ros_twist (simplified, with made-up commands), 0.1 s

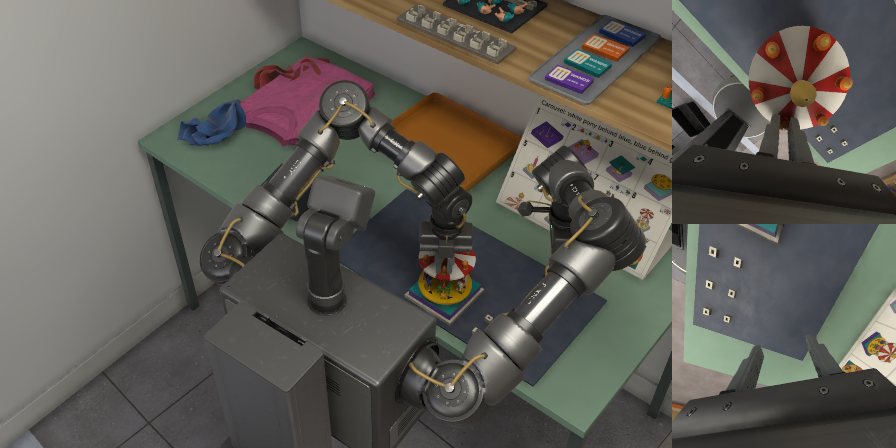R 595 -199 157, 0 0 -100, 87 50 -1, 60. L 433 -9 159, 0 0 -100, 54 -84 0, 13. Base. Camera -653 -635 1566, 53 46 -71, 61 -79 -5

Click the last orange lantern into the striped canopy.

right_twist: {linear: {x: 0.000, y: 0.000, z: 0.000}, angular: {x: 0.00, y: 0.00, z: 0.00}}
right_gripper: {position: 0.060}
left_twist: {linear: {x: 0.000, y: 0.000, z: 0.000}, angular: {x: 0.00, y: 0.00, z: 0.00}}
left_gripper: {position: 0.000}
cmd_vel: {linear: {x: 0.000, y: 0.000}, angular: {z: 0.00}}
